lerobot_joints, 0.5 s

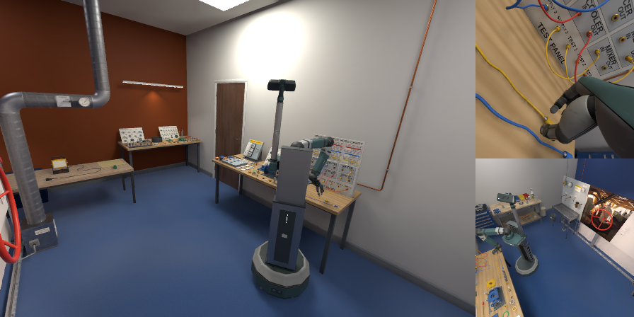R joints 52 76 127 -67 -22, 285 -291 850, -9 -26 -96, 82 -57 8, 14, tips 15 27 124, 15 67 125, 7 44 74. Torso joints 855. Base. Camera -1689 20 1711, 92 27 -28, 29 -95 5
{"j1.pos": 52.5, "j2.pos": 75.6, "j3.pos": 127.5, "j4.pos": -66.9, "j5.pos": -22.2, "grip.pos": 14, "thumb_x.pos": 15.1, "thumb_y.pos": 26.7, "thumb_z.pos": 124.4, "index_x.pos": 15.3, "index_y.pos": 67.1, "index_z.pos": 125.2, "middle_x.pos": 6.6, "middle_y.pos": 43.6, "middle_z.pos": 73.7, "t1.pos": 854.7, "forward.pos": 0.0, "left.pos": 0.0, "turn_left.pos": 0.0}

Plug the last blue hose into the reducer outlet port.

{"j1.pos": 34.5, "j2.pos": 75.7, "j3.pos": 135.0, "j4.pos": -72.7, "j5.pos": -1.4, "grip.pos": 14, "thumb_x.pos": 15.2, "thumb_y.pos": 25.9, "thumb_z.pos": 124.3, "index_x.pos": 15.2, "index_y.pos": 67.1, "index_z.pos": 125.8, "middle_x.pos": 6.6, "middle_y.pos": 43.2, "middle_z.pos": 73.5, "t1.pos": 854.8, "forward.pos": -0.1, "left.pos": 0.0, "turn_left.pos": 0.0}
